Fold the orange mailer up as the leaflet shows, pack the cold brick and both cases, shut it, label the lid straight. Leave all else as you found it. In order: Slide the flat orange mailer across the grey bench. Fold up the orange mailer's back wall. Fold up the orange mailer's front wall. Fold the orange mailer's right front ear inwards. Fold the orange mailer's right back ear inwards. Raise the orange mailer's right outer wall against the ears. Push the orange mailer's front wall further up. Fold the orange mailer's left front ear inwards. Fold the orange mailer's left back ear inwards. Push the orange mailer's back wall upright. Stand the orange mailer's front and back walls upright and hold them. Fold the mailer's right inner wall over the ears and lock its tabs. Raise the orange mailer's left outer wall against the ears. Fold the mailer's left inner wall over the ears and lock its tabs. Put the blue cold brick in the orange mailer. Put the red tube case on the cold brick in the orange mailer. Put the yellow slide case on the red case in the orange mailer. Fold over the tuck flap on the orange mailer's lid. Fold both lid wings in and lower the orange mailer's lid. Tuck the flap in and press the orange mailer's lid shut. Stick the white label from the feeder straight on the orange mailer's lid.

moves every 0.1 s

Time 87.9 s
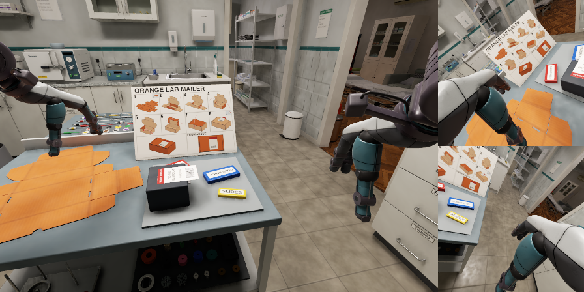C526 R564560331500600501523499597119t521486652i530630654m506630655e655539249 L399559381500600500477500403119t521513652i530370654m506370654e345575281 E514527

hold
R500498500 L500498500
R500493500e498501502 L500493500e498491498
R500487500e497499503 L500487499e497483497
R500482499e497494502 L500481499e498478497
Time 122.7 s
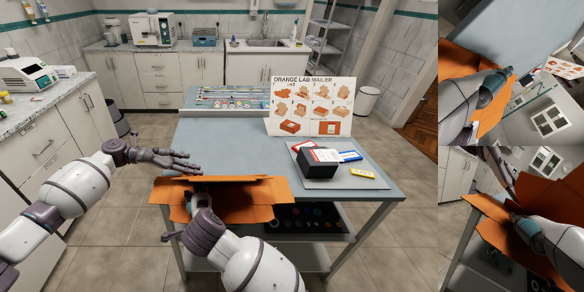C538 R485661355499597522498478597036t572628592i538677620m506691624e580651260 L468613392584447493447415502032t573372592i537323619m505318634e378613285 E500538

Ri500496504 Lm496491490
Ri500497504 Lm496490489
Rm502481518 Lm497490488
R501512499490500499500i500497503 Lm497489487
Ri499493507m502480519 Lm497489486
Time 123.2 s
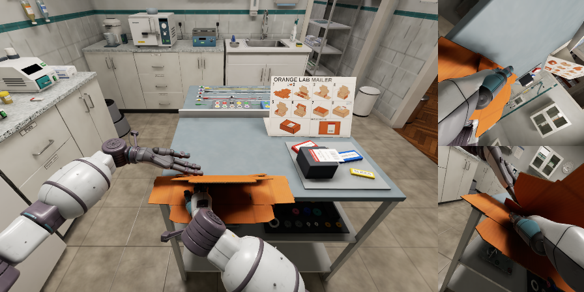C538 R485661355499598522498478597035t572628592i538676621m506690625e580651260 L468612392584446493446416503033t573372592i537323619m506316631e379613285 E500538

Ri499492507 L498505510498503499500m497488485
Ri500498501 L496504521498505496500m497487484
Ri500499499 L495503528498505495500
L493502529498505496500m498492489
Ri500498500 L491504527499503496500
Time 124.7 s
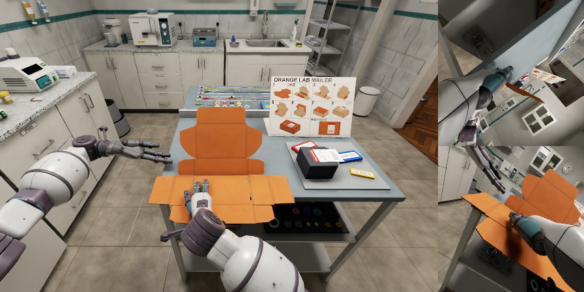C538 R485661355500598522498478598036t572628592i538677619m506690625e580651260 L432612407582444497444418491035t573372592i537323619m506310626e380605294 E500538

R501508502491500500500 L493496456529506504500e475509469
R500505504492501500500 L503497447534510503500e479510470
R500502505m501479519 L505497446536512503500e482507472
R500499506493501500500i500500499 L509500453537514504500
R500495508 L514505462538516505500
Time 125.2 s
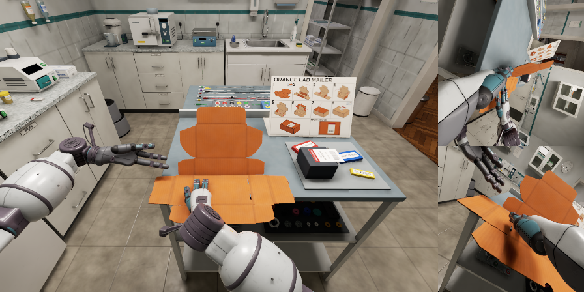C538 R485658357500598522500478598031t572628592i538677620m507681634e579650263 L435611379580467450443432453035t573372592i537323619m506310626e369609279 E500538

R501491507495500500500m500484513 L521509472538518506500
R501488504497500500500m500488510 L525511477539520507500
R503489492499500500500m500493505e503499502 L527511479539521508500e506496512
R505491476500500500500m500498501e509502491 L527511478539521508500
R507496460501500500500m500512490e514506478 L528511480538520508500
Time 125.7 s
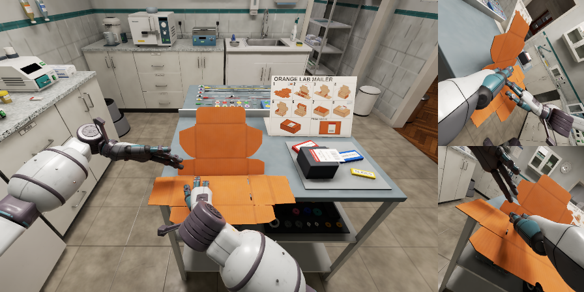C538 R486652351500598522500478598025t572628592i538677619m507669644e579650263 L447619364556525421429464439035t573372592i537323619m506310626e372608281 E500538

R508500451502500500500m499516487e516508470 L530509485536520507500
R508504447m499514488e518508465 L532509496534520505500
R509505446501500500500t500501500m500510490e518507464 L535508506532519504500
R509505446501500500500e518505463 L536506513530518504500
R509505446501500500500m500503496e518504463 L537507515529518504500
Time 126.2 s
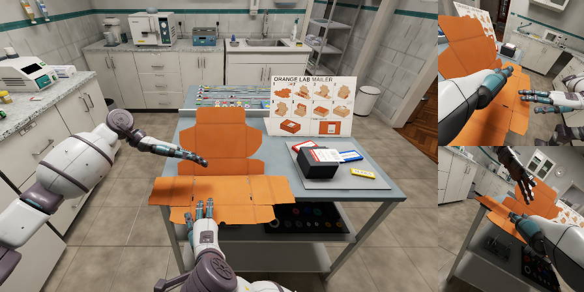C538 R490654324499597526500474597034t573628592i538677619m507689627e588653245 L463626366525573437412490454035t573372592i537323619m506310626e379608289 E500538

R509503446501500500500t500499500e517502463 L537505516529518503500
R508504447501500499500t501500500e517501463 L538507515529519503500
R506504463501500499500t499500500e511500475 L537508515529519503500
R502502485t500501500 L537507516529518503500
L536509515528518503500
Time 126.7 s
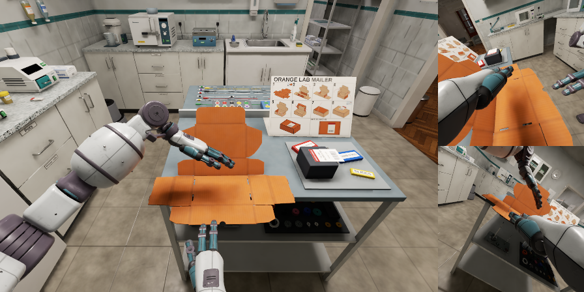C538 R493655306500596528500472596035t573628592i538677619m506689626e595654230 L482630376504597478401501485036t573372592i537323619m506310626e391607300 E500538

R499500501 L534509515528518503500
Rt501500500 L523506510520512502500
L510502503
Rt499500500 L501500500
Rt496501500
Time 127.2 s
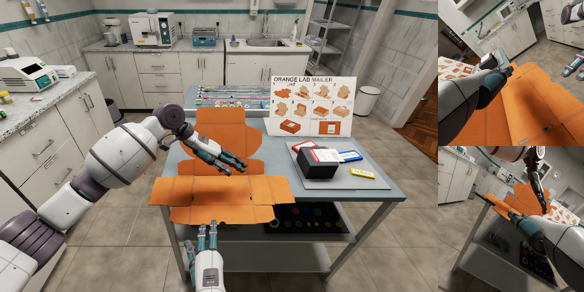C538 R493655306500596528500472596036t576627591i538677619m506689626e595654231 L490632381500600500400500499036t573372592i537323619m506310626e396607302 E500538

hold
Rt498501500
Rt495502500
Rt498501500 L500501499
Rt500500501
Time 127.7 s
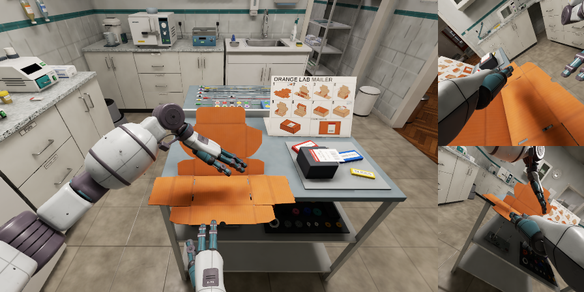C538 R493655306500596528500472596034t571629592i538677619m506689626e595654230 L490632380500600500400500499036t573372592i537323619m506310626e395608302 E500538

Rt501500500 L500501500
Rt501500500
Rt501499500
Rt502499500 Lt501501500i500501502
Rt499500500 Lt517514508i498509511m500506506
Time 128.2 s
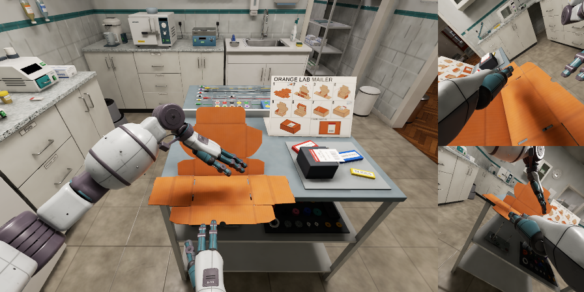C538 R493655306500596528500472596035t574627592i538677619m506689626e595654230 L490633380500600500400500499036t574373592i537323620m506311626e395608302 E500538

Lt527546529i495524523m500520517
Lt510581550i494535527m499537522
Lt463604552i495533521m499546520
Lt426596531m500533511
Lt443557511i499513506m500520505
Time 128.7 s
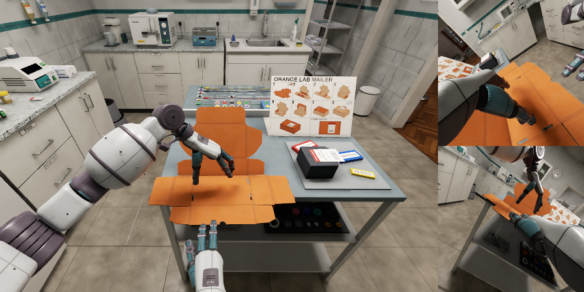C538 R493655306500596528500472596035t572628592i538677619m506689626e595654230 L490633380500600500400500499112t543497656i530365652m506363654e395608302 E500538

Lt467526498
Lt487511497
Lm500502500
hold
R500502499 L500501500501500500500t499498500i500505501m500502500
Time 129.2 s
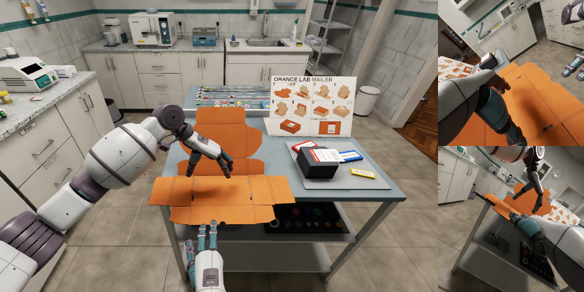C538 R493655306500596528500472596035t572628592i538677619m506689626e595654230 L490633380500600500400500499119t522513652i530371654m506370655e395608302 E500538

R502510493498499500500 L500506500505500499500t500494501i500509501m500505500
R504518488496499500500 L500511500509500499500t500492501m500508500
R503523489496499500500 L500513499511500498500t500493501i500505500m500505500
R501523494497500500500e508497492 L500513499511500498500m500505500
R500521500497500500500e505498498 L500515499510500498500i500502500m500501500
